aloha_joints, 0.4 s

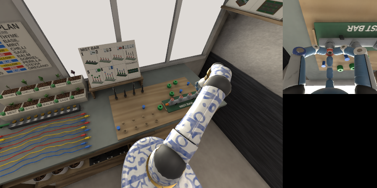R joints 62 60 12 55 -4 62 -114, 432 -516 847, 13 1 -99, 50 86 7, 19, tips 0 -18 132, 15 9 132, -15 8 133. Torso joints 493. Base. Camera 13 125 1515, 62 -22 -75, -34 -94 0
[1.083, 1.043, 0.207, 0.952, -0.076, 1.089, -1.994, 0.14, 0.000, -0.018, 0.132, 0.015, 0.009, 0.132, -0.015, 0.008, 0.133, 0.493, 0.000, 0.000, 0.000]

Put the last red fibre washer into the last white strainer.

[1.083, 1.043, 0.207, 0.952, -0.076, 1.088, -1.994, 0.21, 0.000, -0.023, 0.132, 0.020, 0.011, 0.132, -0.020, 0.011, 0.133, 0.493, 0.000, 0.000, 0.000]
